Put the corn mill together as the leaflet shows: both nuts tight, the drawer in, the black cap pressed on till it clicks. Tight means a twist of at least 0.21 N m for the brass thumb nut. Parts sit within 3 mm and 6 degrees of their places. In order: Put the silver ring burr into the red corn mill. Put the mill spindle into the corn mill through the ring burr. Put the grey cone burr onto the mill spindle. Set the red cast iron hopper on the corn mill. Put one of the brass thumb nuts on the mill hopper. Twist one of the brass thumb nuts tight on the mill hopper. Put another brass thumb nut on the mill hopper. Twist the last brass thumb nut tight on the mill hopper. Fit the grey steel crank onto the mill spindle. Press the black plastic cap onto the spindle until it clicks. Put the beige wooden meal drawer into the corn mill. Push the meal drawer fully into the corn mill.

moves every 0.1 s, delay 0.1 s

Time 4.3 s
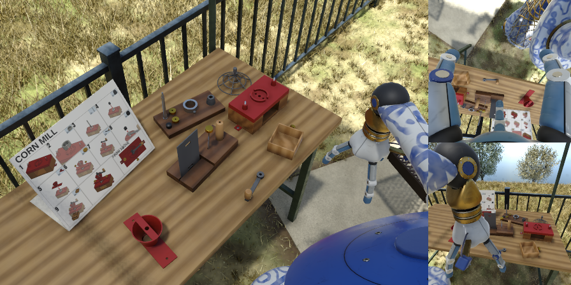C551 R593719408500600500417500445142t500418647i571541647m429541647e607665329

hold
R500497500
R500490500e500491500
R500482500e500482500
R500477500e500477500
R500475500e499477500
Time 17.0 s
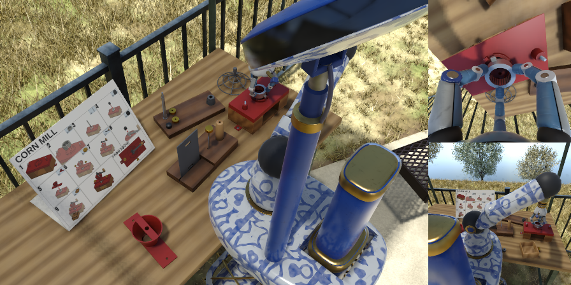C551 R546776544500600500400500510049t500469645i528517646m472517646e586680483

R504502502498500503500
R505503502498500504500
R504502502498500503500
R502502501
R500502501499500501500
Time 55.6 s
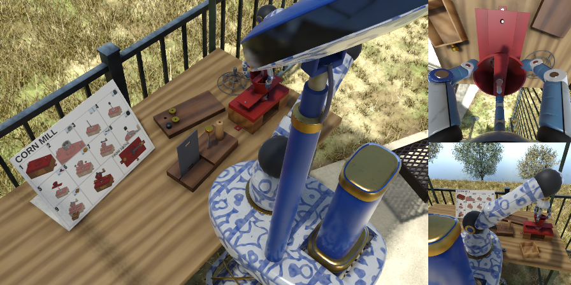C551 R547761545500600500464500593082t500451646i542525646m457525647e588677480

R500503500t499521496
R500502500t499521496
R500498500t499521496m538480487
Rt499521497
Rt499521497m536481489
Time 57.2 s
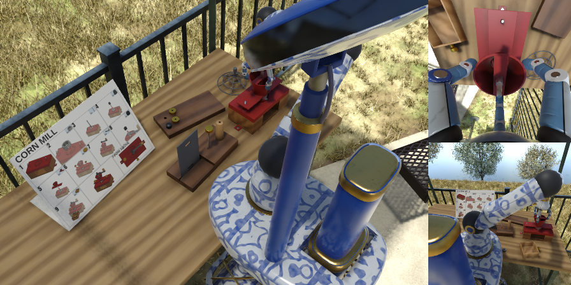C551 R547761545500600500464500593091t500447646i546527647m454527647e588676479

R484468496
R469477493t500495500i505503500m496502500
R455493489t500500501i501500500
R447504488t500501500
R446507487
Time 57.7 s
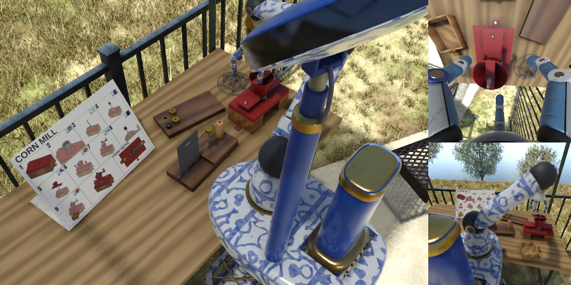C551 R532751542500600500464500593106t500439647i553531647m447531647e579671481

R446508487
R446508487
R446508487
R447507487
R447509487
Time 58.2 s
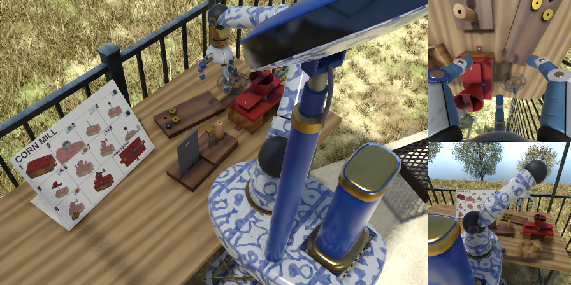C551 R503756535501600500464501593106t500439646i553530647m447530647e562673489

R447510487
R449516488
R453523489
R460533490
R467541492501499501500
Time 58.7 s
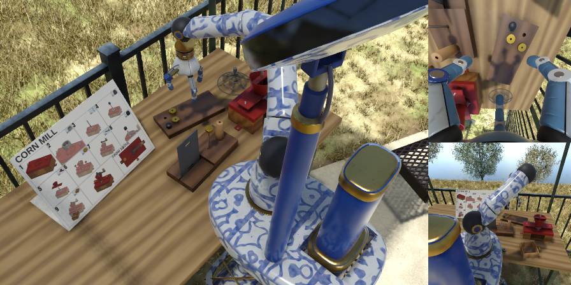C551 R476765529501600499464501593106t500439646i553530647m447530647e543681496

R478547495
R487550497
R494542499
R499530500
R501516500
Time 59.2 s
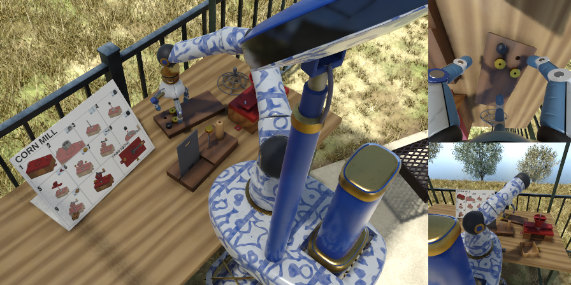C551 R467788527501600499464501593106t500439646i553530647m447530647e535693501

R501506500
hold
hold
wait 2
Rt500504500i497498500m503498500
R500501499t500510500i492495500m508495500
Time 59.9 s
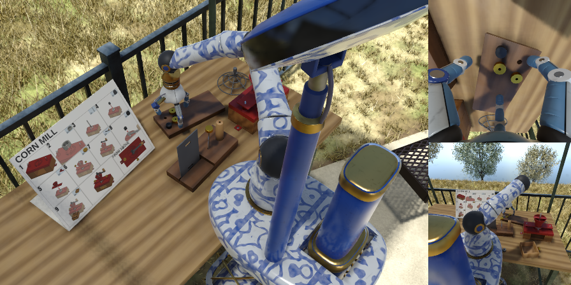C551 R467791527500600500464500593104t500440646i552530647m448530647e535693501

R500502499t500511500i490494500m509495500
R500503500t500509500i490494500m509495500
R500506500t500505500i490494500m510494500
R500509500t500504500i490494500m510494500
R500511500t500506500i489494500m510494500
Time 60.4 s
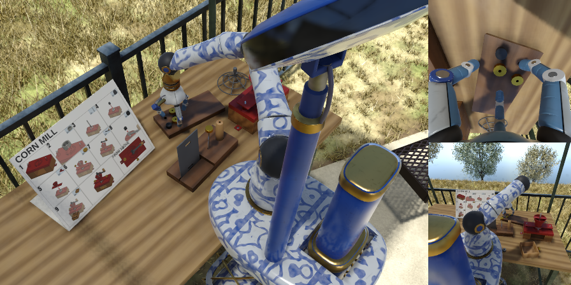C551 R467793527500600500464500593076t500452646i539522647m460523647e535694502

R500512500t500511500i489494500m511494500
R500509500t500512500i489494500m511494500
R500505500t500512500i489494500m511493500
R500502500t500512500i489494500m512493500
Rt500512500i489494499m512493499
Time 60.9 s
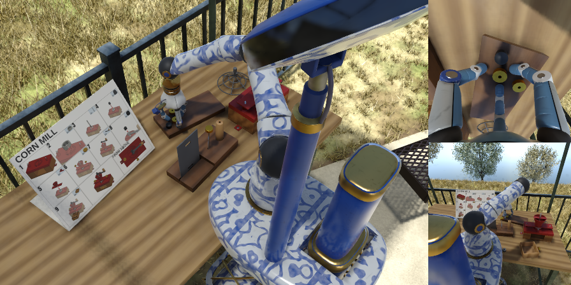C551 R467798527500600500464500593042t500468647i523513647m476514647e534697502

Rt500512500i495497499m506497499
Rt500512500i495497500m506497499
Rt500501499i496498498m504498498
Rt500504497i490494495m510493495
Rt500508494i484490491m516490491
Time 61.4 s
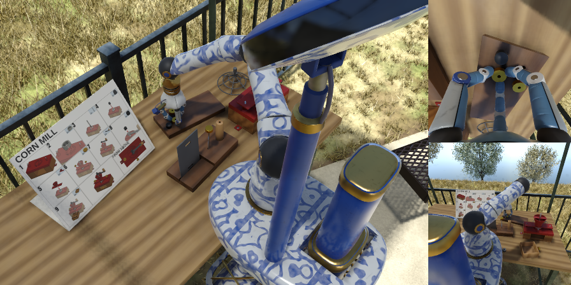C551 R467798527500600500464500593022t500478647i515509646m485509646e534697502

R501499500t500512494i484491491m517491491
R501493500m516492492
R500484500m515492492
R501471500500501500500
R503460501500502500500
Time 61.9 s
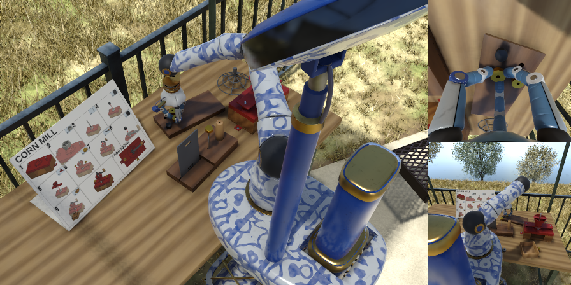C551 R467793527500600500464500593020t500478646i514509646m486508646e534695502

R509453503500505500500
R515450506500509500500
R523454509499513500500
R530459511499517500500
R537465514500522500500
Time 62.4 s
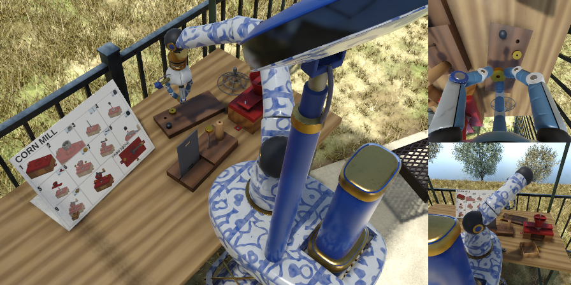C551 R475769530500600500479500598020t500478646i514509646m486508646e543682496

R542471516500525500500i486491492m515491492
R545478517499526500500
R546482518499526499500
R548484518500527499500
R547485518500527500500
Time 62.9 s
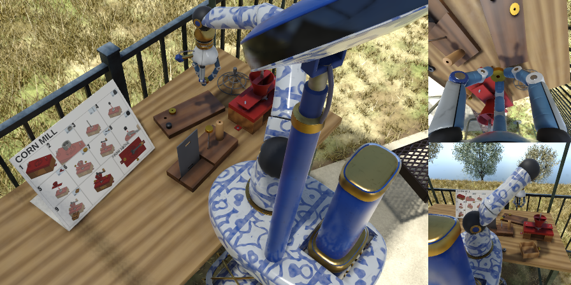C551 R499756538500600500526500597020t500478646i514508646m486508646e557671489

R547485518500528500500
R547485518500527499500
R547485517500527499500
R547485517500527500500
R547485518500527500500
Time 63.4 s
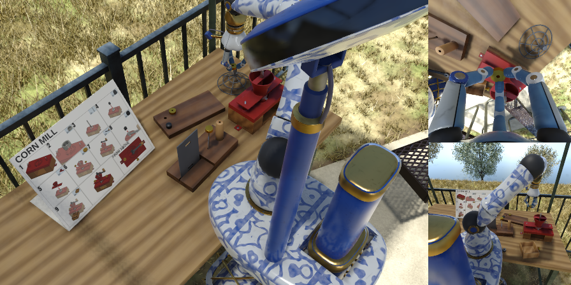C551 R524748548499600500570500571020t500478646i514508646m486508646e566667482

R546486517500527499500e507497495
R546488518500527499500
R547493517500527499500e514508502
R546505517500526500500e518515505
R542518516501524500500e520520508
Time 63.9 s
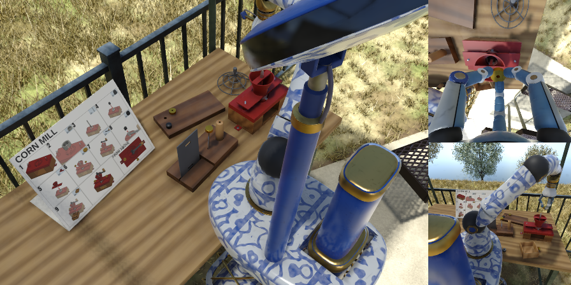C551 R552743558499600499597501524020t500478646i514508646m486508646e575669481

R532533512501519499500e517521510
R521544508500512499500e514522510
R511547504500506499500e514524510
R504545501e512522509
R500535500501500500500
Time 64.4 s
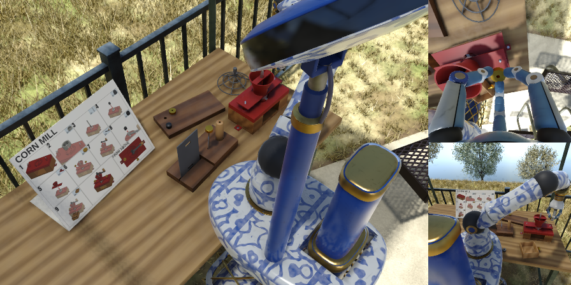C551 R563765561500600499600500503020t500478646i514508646m486508646e583682487

R499525500
R499513500i486490492m514490491
hold
hold
R500499499
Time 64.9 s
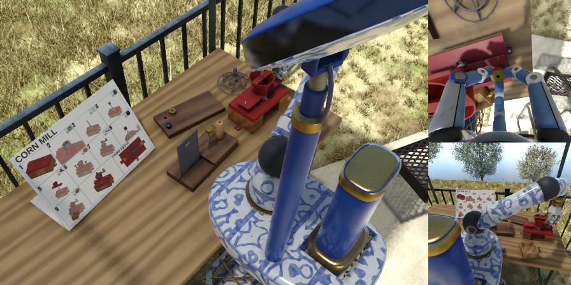C551 R562772562500600500600500503020t500478646i515508646m486507646e584685488

hold
R502501500499500500500
R504503501
R503504501499500499500
R501504500
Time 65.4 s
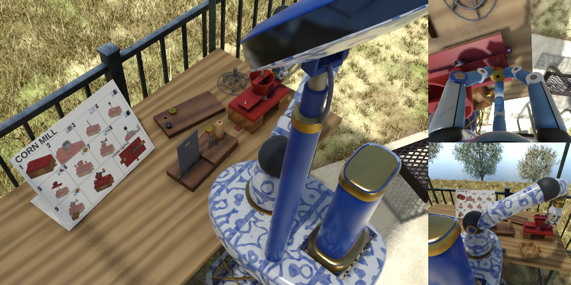C551 R563773562500600499600500503020t500478646i515508646m486507646e584685488

R500504500
R500504500
R500503500
R500503500
R500502500
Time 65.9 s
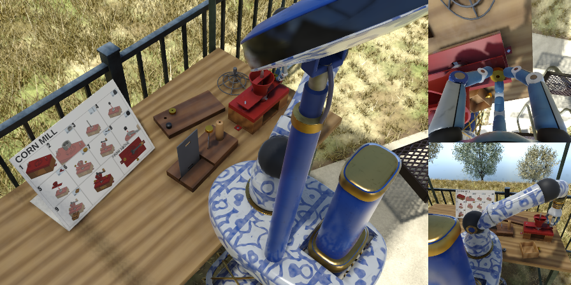C551 R563775562500600499600500503020t500478646i515508646m486507646e584686489

R500500500
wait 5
R500500500500516500500e502502500
R500500499500532500500
R500500499501538500500e499497499
R499500499501536500500
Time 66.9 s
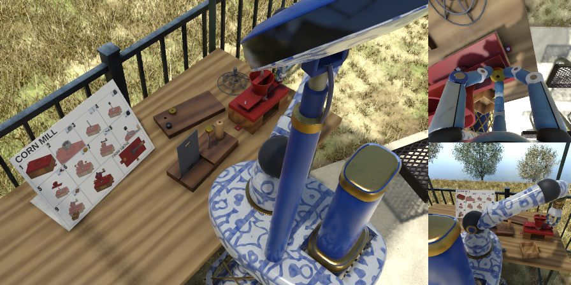C551 R563775561500600498596500473020t500478646i515507646m486507646e584686489

R499500499500523500500
hold
R500500500500501500500i486491492m513490492
hold
Rt500509496i489493494m510492494
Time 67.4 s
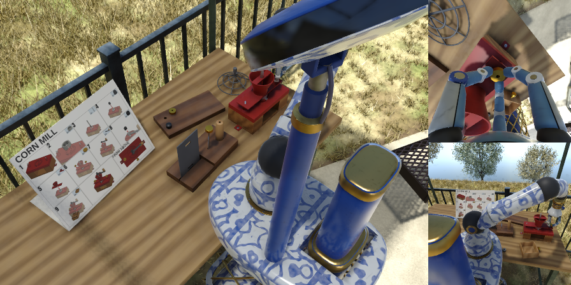C551 R563775561499600499585500448020t500478646i515507646m486507646e583685489

R498501501500495500500t500503499i496498498m503497498
R497502502500491500500t500499500i501500500m500501500
R498503504500489500500i501500500m499501500
R500503506501489500500t500497500i502499500
R502502509501489500500t500497500i502500499m499500499
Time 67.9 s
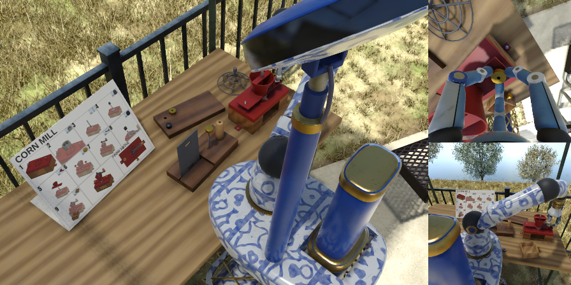C551 R563775562499600499592500461026t500476646i517509646m482510647e583687489

R503501510501489500500t500494500i506503500m496502499
R502501511501488500500t500489501i512507501m491507499
R502501513501489499500t500484501i516510501m488510498
R501500513500493499500t500482500i517511500m484512497
R500500512t500481500i517511500m481513497
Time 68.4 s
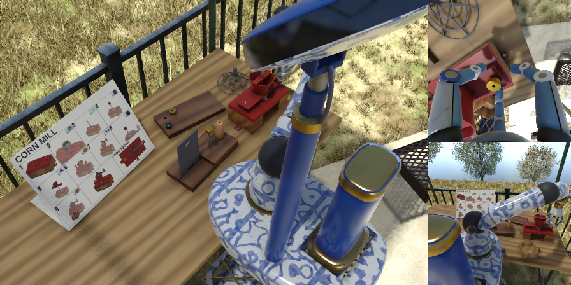C551 R564776567500600500597500478057t500462647i529516647m467519646e583690492

R500500512t500482500i517510500m484509500
R498500513t500482500i517510500m487507501
R494499513t500483500i516509500m489506502
R489500511501500500500t500490500
R488500504t500497499m496502500
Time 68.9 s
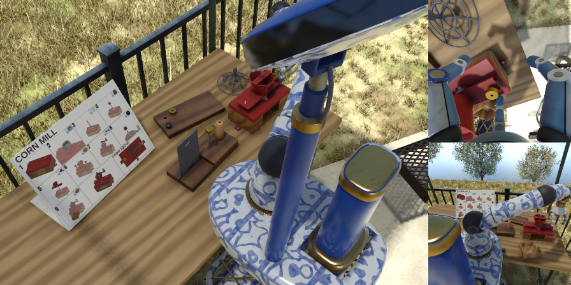C551 R562776575500600500598500478116t500432647i556532647m443533647e577697497

R487500497t500501500
R486499496
R485499500
R485500505m501494501
R488500509m503492502
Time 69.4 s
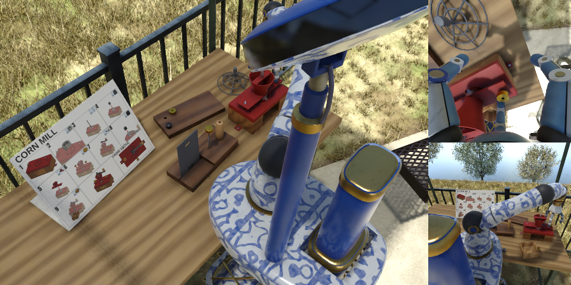C551 R556776574500600500598500479122t500433647i558533647m438539645e575696497

R494499513m506492502
R499500514m508493502
R505500512m508497501
R510500509m506499501
R513500505
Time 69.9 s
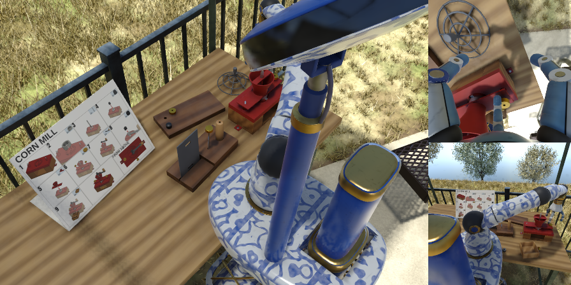C551 R555776581500600500598500478114t500433647i558533647m444526647e568702502

R515500501m500504500
R515501495m499508500
R513501490m496512499
R508502486m490513499
R501502485m485513498
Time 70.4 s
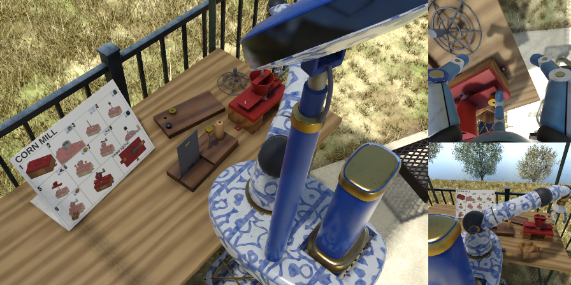C551 R561775579500600500598500478108t500433647i558533647m455528648e572701500

R494501486m483509497
R489499489m487506497
R486499493
R487499499m496499499
R488500504m502494501
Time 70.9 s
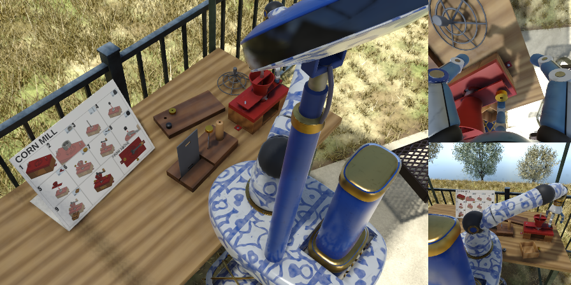C551 R556776574500600500598500479123t500433647i558533647m437541645e575696497

R489500509m504493502
R494500512m507493502
R500500514m508495502
R506500513m509496502
R510500510m510498502
